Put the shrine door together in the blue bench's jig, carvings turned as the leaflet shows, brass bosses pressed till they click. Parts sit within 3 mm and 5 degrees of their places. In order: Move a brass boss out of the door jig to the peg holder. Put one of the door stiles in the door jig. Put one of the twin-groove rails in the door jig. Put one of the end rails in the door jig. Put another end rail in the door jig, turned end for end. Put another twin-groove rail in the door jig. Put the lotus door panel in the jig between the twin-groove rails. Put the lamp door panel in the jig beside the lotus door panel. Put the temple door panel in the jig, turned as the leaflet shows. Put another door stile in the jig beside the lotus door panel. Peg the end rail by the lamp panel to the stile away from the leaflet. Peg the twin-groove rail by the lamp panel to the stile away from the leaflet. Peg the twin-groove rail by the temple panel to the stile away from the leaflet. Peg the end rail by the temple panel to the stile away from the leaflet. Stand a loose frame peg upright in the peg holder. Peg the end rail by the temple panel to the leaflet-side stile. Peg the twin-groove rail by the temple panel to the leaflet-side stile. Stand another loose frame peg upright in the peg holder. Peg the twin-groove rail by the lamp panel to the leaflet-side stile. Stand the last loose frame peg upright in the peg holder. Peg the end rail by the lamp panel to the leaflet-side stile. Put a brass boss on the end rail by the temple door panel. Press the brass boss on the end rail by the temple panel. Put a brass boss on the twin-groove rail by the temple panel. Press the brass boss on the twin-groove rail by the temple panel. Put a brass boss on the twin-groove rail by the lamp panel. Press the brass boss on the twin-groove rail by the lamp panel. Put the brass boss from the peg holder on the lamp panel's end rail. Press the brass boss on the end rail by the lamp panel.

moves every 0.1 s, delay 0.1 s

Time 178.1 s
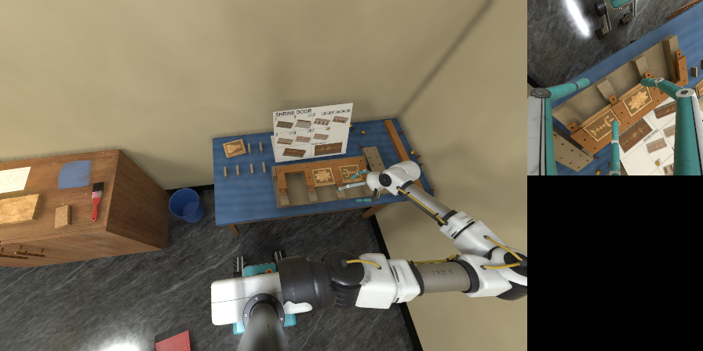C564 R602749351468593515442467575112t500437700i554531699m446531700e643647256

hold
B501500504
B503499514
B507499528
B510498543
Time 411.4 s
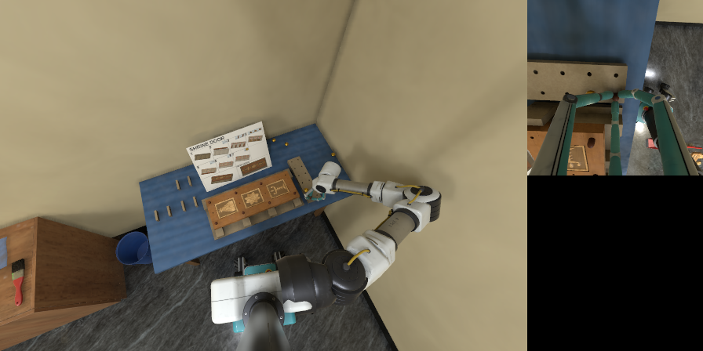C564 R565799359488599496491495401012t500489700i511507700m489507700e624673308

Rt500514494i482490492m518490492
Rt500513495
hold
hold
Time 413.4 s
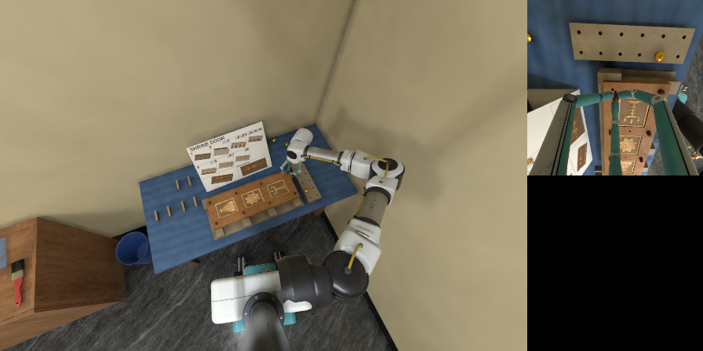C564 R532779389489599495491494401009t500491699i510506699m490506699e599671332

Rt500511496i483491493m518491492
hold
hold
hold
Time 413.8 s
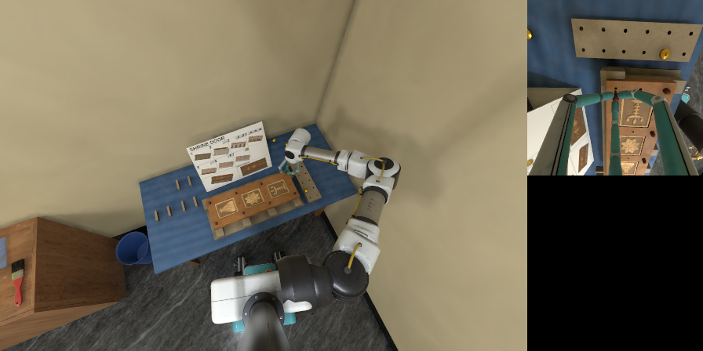C564 R531780390488599496491494401009t500491699i510506699m490506699e599671332

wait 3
R498503499499500498500
R498506499498500497500e489501507
R498508499
R499507499
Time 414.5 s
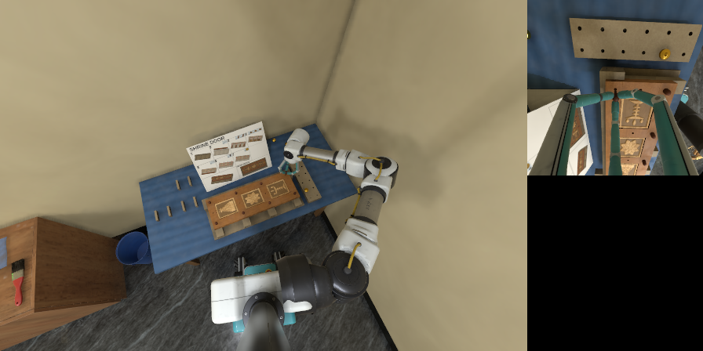C564 R531782390491599494491493401009t500491699i510506699m490506699e596671334

R499506499500500499500
R500506499
R499504499
hold
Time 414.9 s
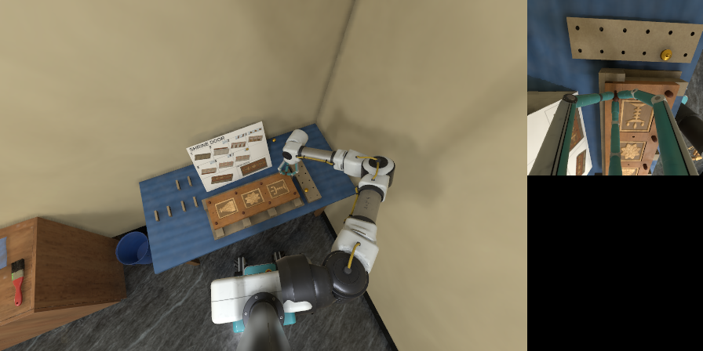C564 R531784390491599494491493401009t500491699i510506699m490506699e595672334

hold
hold
R499503498
R499508499i482492492m518492492
R499511499
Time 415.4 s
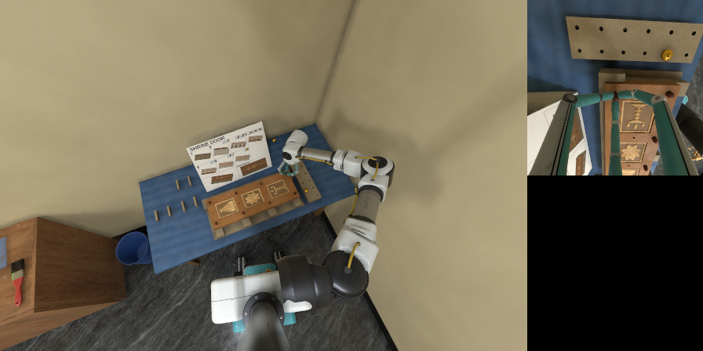C564 R531784390491599494491493401009t500491699i510506699m490506699e595673334

R499511499
R499507499
hold
hold
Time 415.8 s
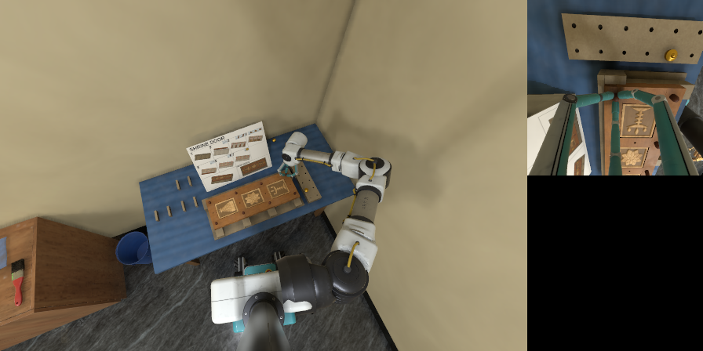C564 R531789390491599494491493401009t500491699i510506699m490506699e594675334

hold
Rt500508498i487494495m514493495
Rt500503499i495498498m505498498
Rt500499500i501500500m499500500
Rt500499500i501501500m499501500
Rt500498500i501501500m499501500
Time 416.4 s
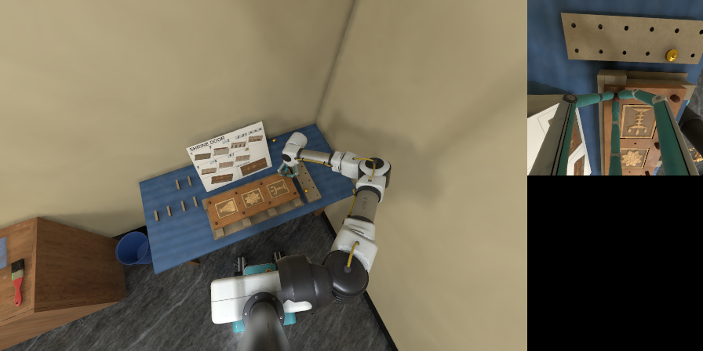C564 R531789390491599494491493401012t500490699i511507699m489507699e594675334

Rt500498500i502501500m498501500
Rt500497500
Rm499500500
R500497499
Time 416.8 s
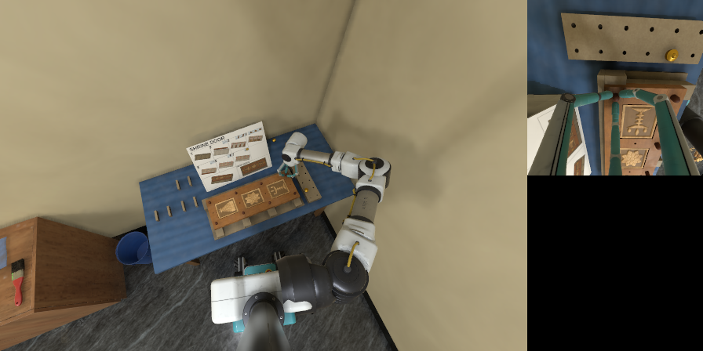C564 R531789390491599494491493401016t500487699i513508699m487508699e594675334

R500489499
R501477499t500496500i502501500m498501500
R500462497t500494500i504502500m496502500
R498452491t500494500m496502500e516475495
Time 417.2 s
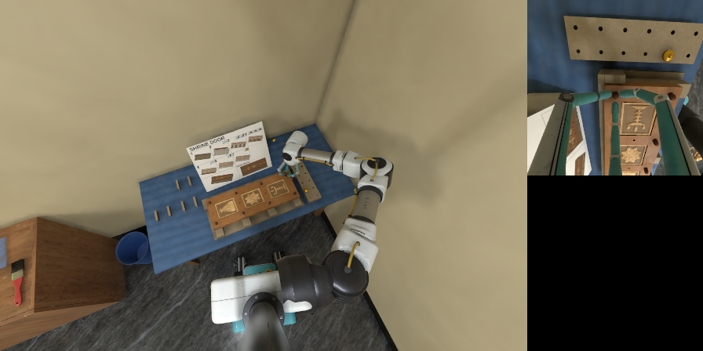C564 R531783390491599494491493401022t500483699i515509699m485509699e596672333

R494457473
R490469456
R490484452i501500500m499500500
R491492460
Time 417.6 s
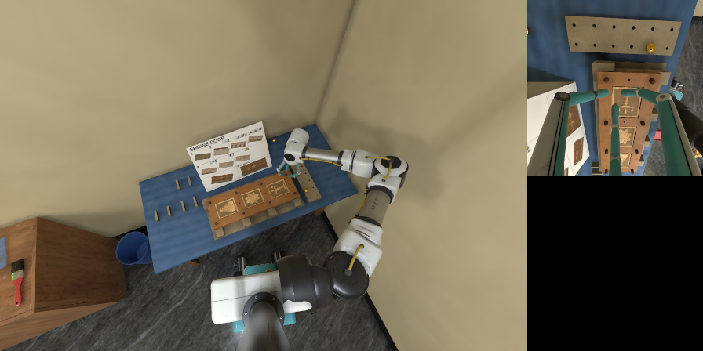C564 R529771379491599494491494401028t500479699i517510699m483510699e603666330

R494497475
hold
hold
hold
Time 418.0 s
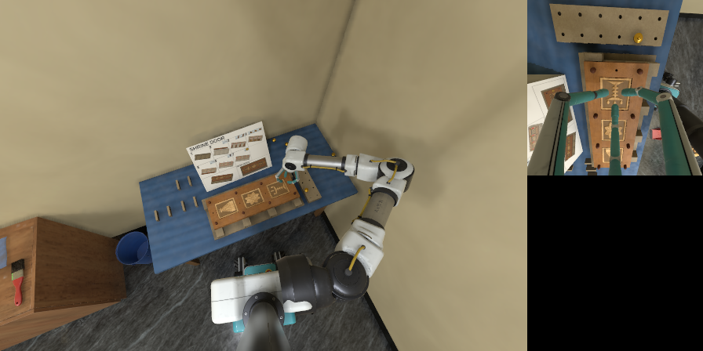C564 R528770372491599494491493401028t500479699i518510699m482510700e605666329

hold
hold
R499499499 B501498503
B504494514
B508488528
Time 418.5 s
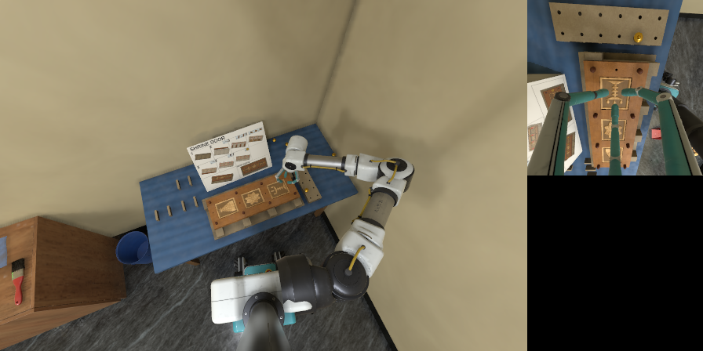C564 R528770373491599494491493401028t500479699i518510699m482510700e606666330

B511482542
B515477555
B518473564
B520471569
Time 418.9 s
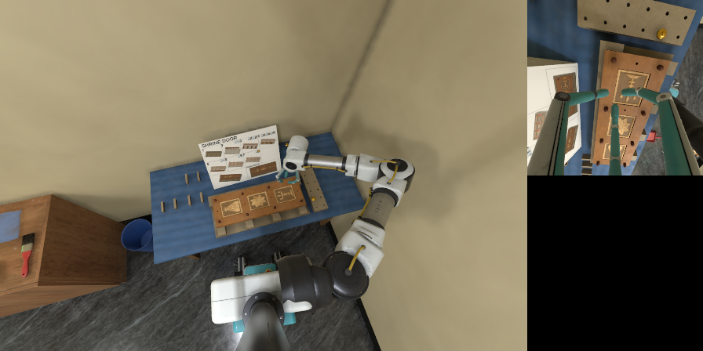C564 R529770373491599494491493401028t500479699i518510699m482510700e607666329

B520471572
B520472571
B519474567
B517476559
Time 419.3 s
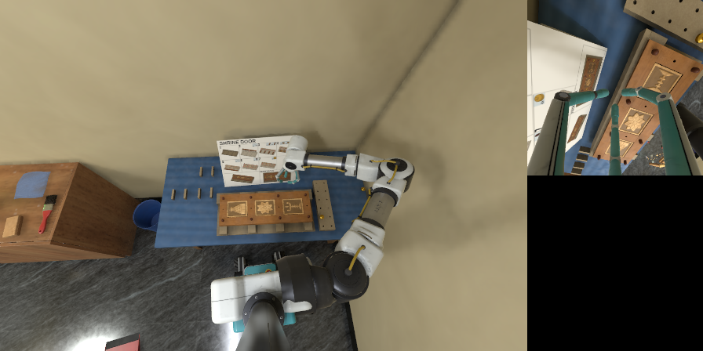C564 R527771372491599494491493401028t500479699i518510699m482510700e604666329

B514480548
B510486535
B505492521
hold
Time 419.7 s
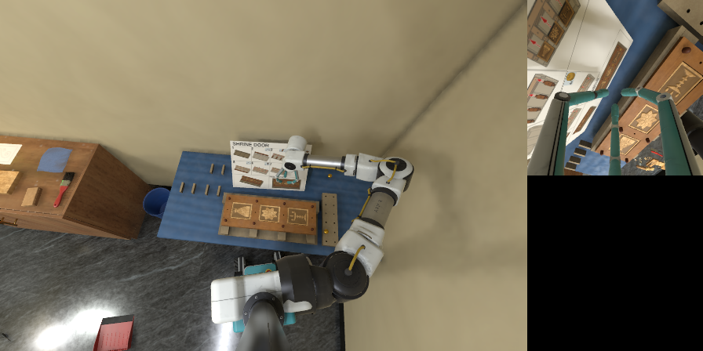C565 R526771372491599493491493401029t500479699i518510699m482510700e603666328

hold
hold
hold
hold
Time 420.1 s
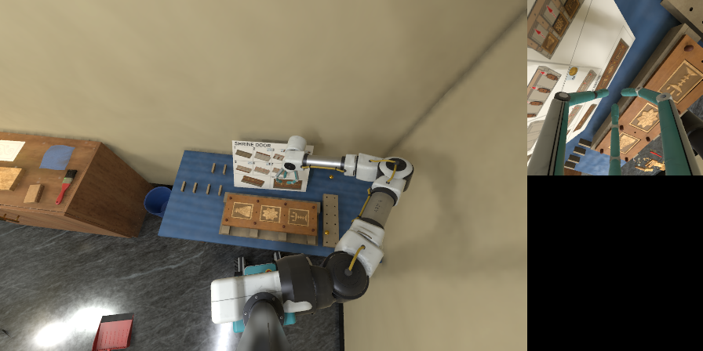C564 R527770372492599494491493401029t500479699i518510699m482510700e605666329

hold
hold
hold
hold
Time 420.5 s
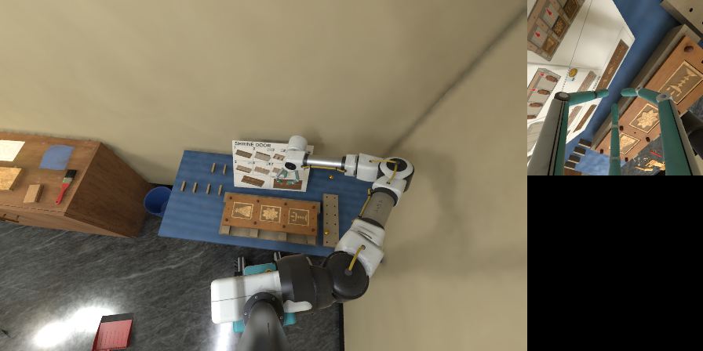C564 R528771373491599494491493401029t500479699i518510699m482510700e605666329

R507494501501502500500
R517490503502505500500
R533489507504514499500
R546492509507521498500
R556495512508525498500
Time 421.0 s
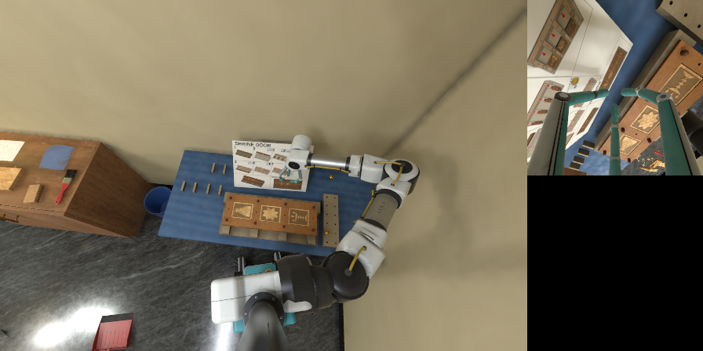C564 R533768374491600496485495401029t500479699i518510699m482510700e609665326

R560497513508525498500
R561498514508524498500e528496469
R561499515507524498500e526495469
R560499515508524498500e522496472
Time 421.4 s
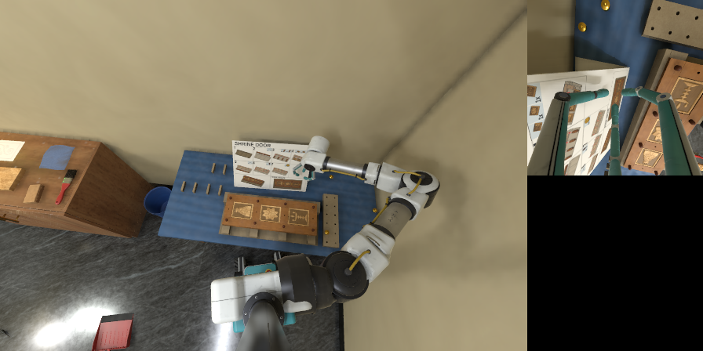C564 R555768381495599509453505412029t500479699i518510699m482510700e622664313

R559499517508524498500
R556500521507522498500
R552501529506519498500
R538509538504513498500
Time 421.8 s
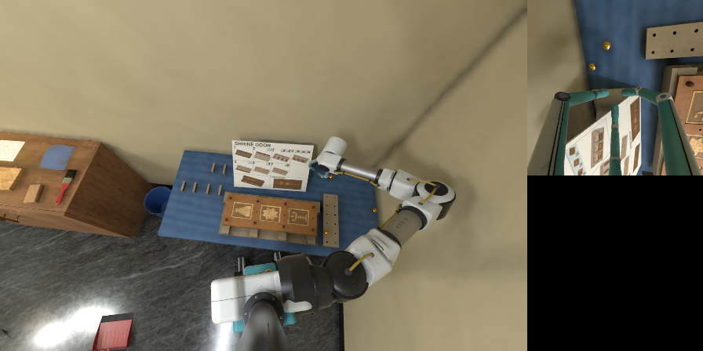C564 R576768389500598518431513428029t500479699i518510699m482510700e627663306

R523519544
R510534540
R505547531e475519526
R502554520
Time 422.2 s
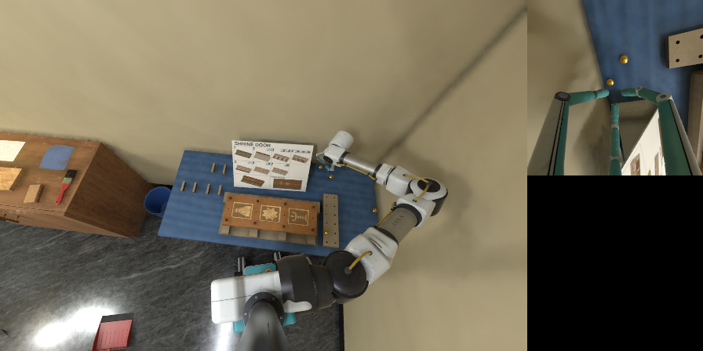C564 R584776402502598519426515435029t500479699i518510699m482510700e620668314

R502555514
R501547509
R500534506
R499519503
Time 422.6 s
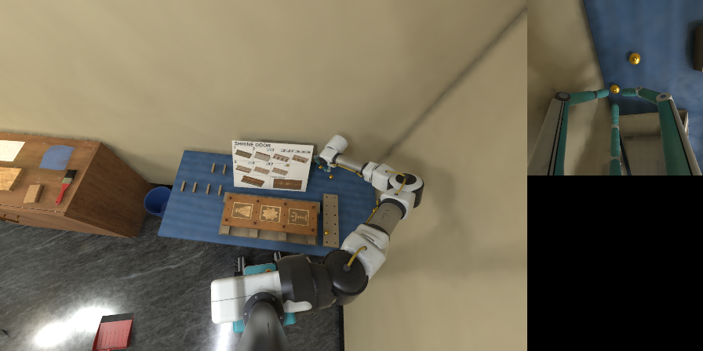C564 R585794408503598520426515435029t500479699i518510699m482510700e612676320

R499507500501500500500
hold
hold
hold
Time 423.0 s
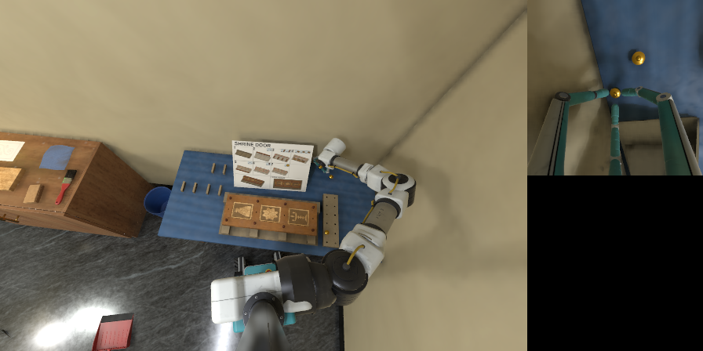C564 R585798408503598520426516435029t500479699i518510699m482510700e612677320

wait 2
R499506500
R499513501
R499518502
R499517503
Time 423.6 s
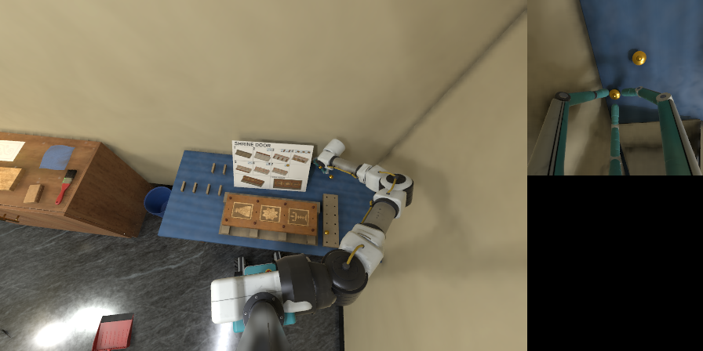C564 R585801409503598520426515435029t500479699i518510699m482510700e610680321

R499511502
R499505500
hold
Rt500501501i498499500m502499500
